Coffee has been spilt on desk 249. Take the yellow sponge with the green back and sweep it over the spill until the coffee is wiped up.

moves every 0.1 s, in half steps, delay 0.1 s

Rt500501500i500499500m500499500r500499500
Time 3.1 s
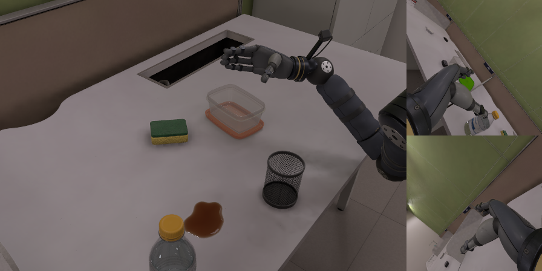C538 R529611458433492426429480567096t515488623i521606624m504606625r487607622l472604602e630670440 L510602278460504591591504540096t515512623i521394624m504394625r487393622l472396602e609659250

R493504504503504495500
R482510510506508488500
R467518518510514481500
R456524524513518476500
R451526528515520474500
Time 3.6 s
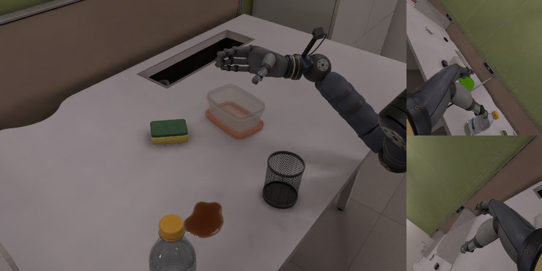C538 R523615461428503431432483571096t515489623i521605624m504606625r487606622l472604602e632666444 L510602278460504591591504540096t515512623i521394624m504394625r487393622l472396602e609659250

R448528531516520474500
R447528529516520472500
R445530529514522472500
R445530529514522472500
R447528529516522474500
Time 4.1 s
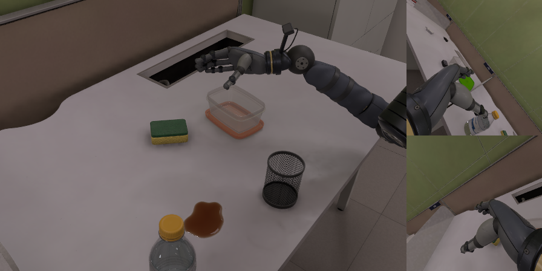C538 R509624470421531447442489581096t515489623i521605624m504605625r487606622l472604602e631653458 L510602278460504591591504540096t515512623i521394624m504394625r487393622l472396602e609659250

R449526526516522474500
R449526526516522472500
R451524526516520472500
R454524523514520472500
R457522520515522474500
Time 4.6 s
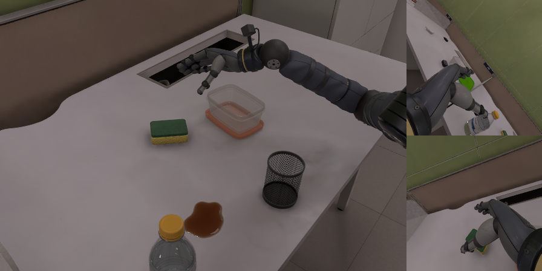C538 R495632478424557468455490589096t515489623i521605624m504605625r487606622l472604602e616646468 L510602278460504591591504540096t515512623i521394624m504394625r487393622l472396602e609659250

R461518517516522474500
R466514514515520474500
R474512510513516478500
R485506506509510486500
R495502503
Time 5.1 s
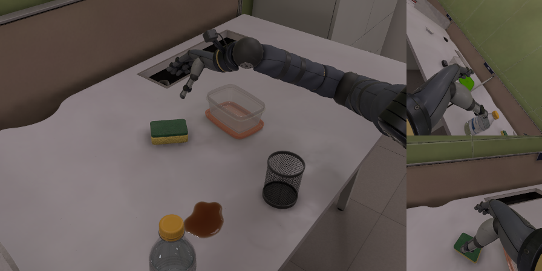C538 R487637482435575489468486594096t515489623i521605624m504605625r487606622l472604602e601636474 L510603278459504591591504540096t515512623i521394624m504394625r487393622l472396602e609659250

hold
R502500500500500500500
hold
hold
hold
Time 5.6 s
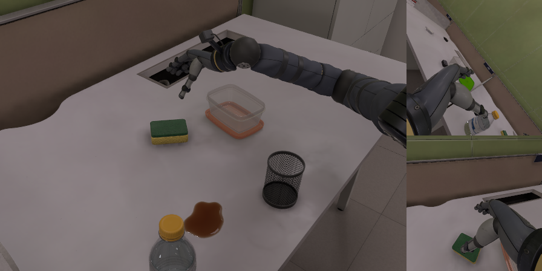C538 R487637483436576490469486594096t515489623i521605624m504605625r487606622l472604602e600635475 L510602278460504591591504540096t515512623i521394624m504394625r487393622l472396602e609659250

R500500500 L502502500
R500512500e498512500 L502512500e500512500
R500528500e498530500 L500528500e500528500
R500544500e500542500 L498544500e500542500
R500552500e502546500 L500552500e502548501
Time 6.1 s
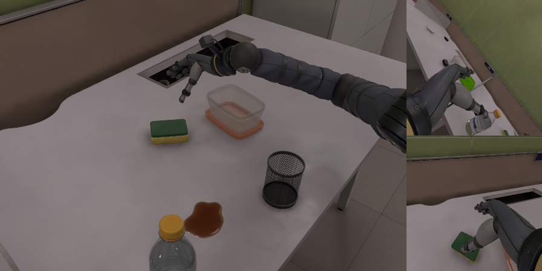C538 R487641483436576490469486594096t515489623i521605624m504605625r487606622l472604602e600637474 L510607278460504591591504540096t515512623i521394624m504394625r487393622l472396602e609662250

R500552500e502546500 L500552500e502548501
R500544500e500544500 L502544500e500544500
R500542500e498544500 L500542500e500542500
R500534500e498542500 L500534500e498538499
R500520500e496530501 L500520500e495526497
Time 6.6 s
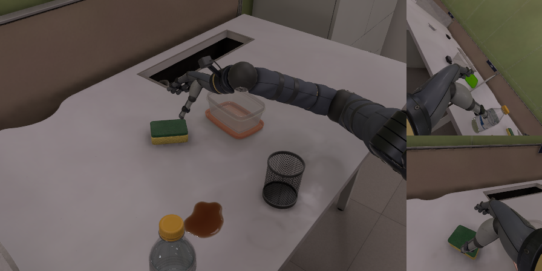C538 R486655483436576490469486594096t515489623i521605624m504605625r487606622l472604602e600650474 L510620278460504591591504540096t515512623i521394624m504394625r487393622l472396602e610674251

hold
hold
hold
hold
hold
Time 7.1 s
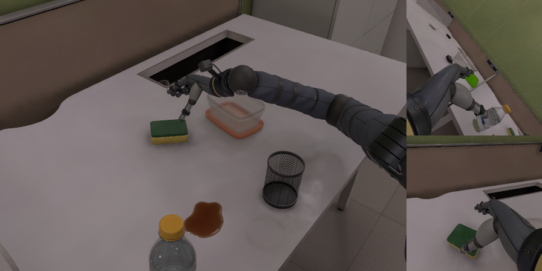C538 R486656483436576490469486594096t515489623i521605624m504605625r487606622l472604602e600653474 L510621278460504591591504540096t515512623i521394624m504394625r487393622l472396602e609678250

hold
hold
hold
hold
hold
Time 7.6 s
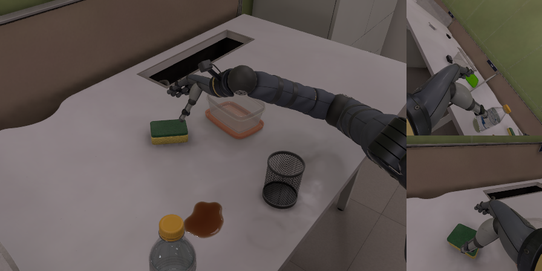C538 R486656483436576490469486594096t515489623i521605624m504605625r487606622l472604602e600653475 L510621278460504591591504540096t515512623i521394624m504394625r487393622l472396602e609678250

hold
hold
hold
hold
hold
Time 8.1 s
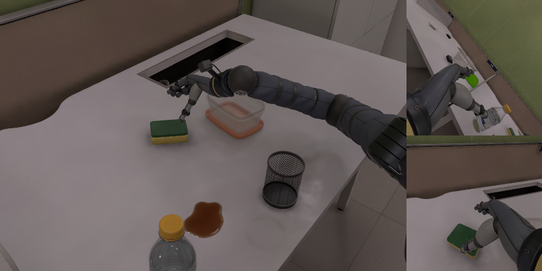C538 R486656483436576490469486594096t515489623i521605624m504605625r487606622l472604602e600653474 L510621278460504591591504540096t515512623i521394624m504394625r487393622l472396602e609678250

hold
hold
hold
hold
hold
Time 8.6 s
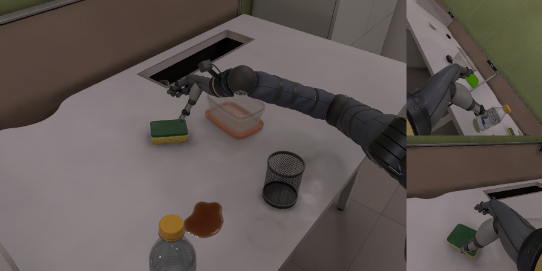C538 R486656483436576490469486594096t515489623i521605624m504605625r487606622l472604602e600653474 L510621278460504591591504540096t515512623i521394624m504394625r487393622l472396602e609678250

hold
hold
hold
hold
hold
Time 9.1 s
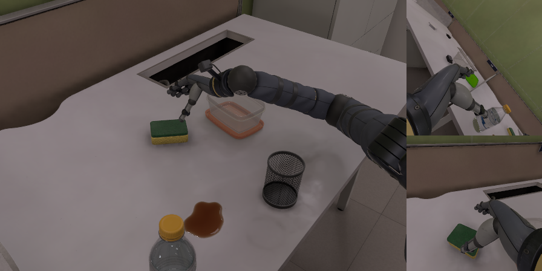C538 R486656483436576490469486594096t515489623i521605624m504605625r487606622l472604602e600653474 L510621278460504591591504540096t515512623i521394624m504394625r487393622l472396602e609678250

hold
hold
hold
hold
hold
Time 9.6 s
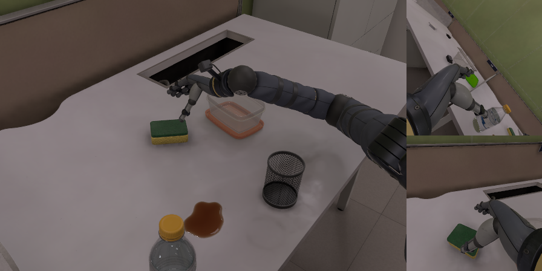C538 R486656483436576490469486594096t515489623i521605624m504605625r487606622l472604602e600653474 L510621278460504591591504540096t515512623i521394624m504394625r487393622l472396602e609678250

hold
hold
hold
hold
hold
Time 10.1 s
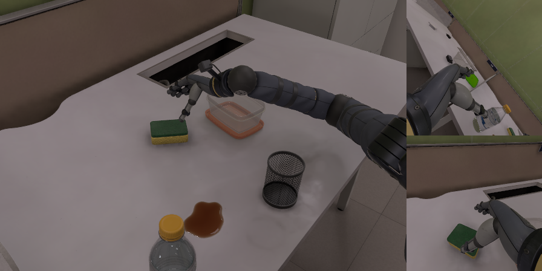C538 R486656483436576490469486594096t515489623i521605624m504605625r487606622l472604602e600653474 L510621278460504591591504540096t515512623i521394624m504394625r487393622l472396602e609678250

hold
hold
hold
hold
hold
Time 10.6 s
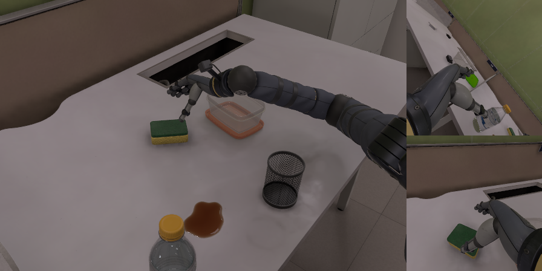C538 R486656483436576490469486594096t515489623i521605624m504605625r487606622l472604602e600653474 L510621278460504591591504540096t515512623i521394624m504394625r487393622l472396602e609678250

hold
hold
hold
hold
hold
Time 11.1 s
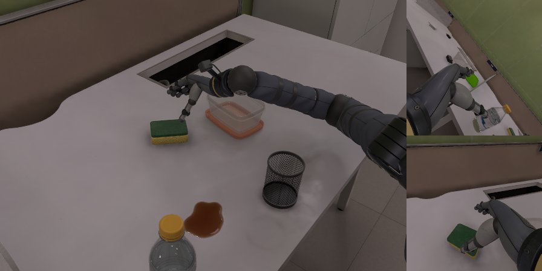C538 R486656483436576490469486594096t515489623i521605624m504605625r487606622l472604602e600653474 L510621278460504591591504540096t515512623i521394624m504394625r487393622l472396602e609678250

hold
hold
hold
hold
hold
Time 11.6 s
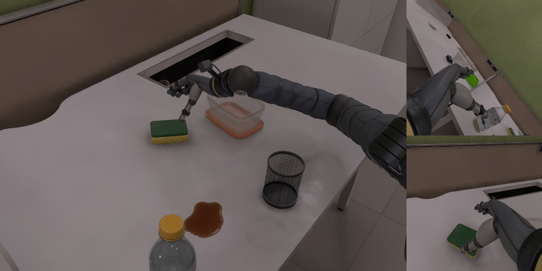C538 R486656483436576490469486594096t515489623i521605624m504605625r487606622l472604602e600653474 L510621278460504591591504540096t515512623i521394624m504394625r487393622l472396602e609678250

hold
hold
R496508491m500499500l500499501
R490518482
R482534477
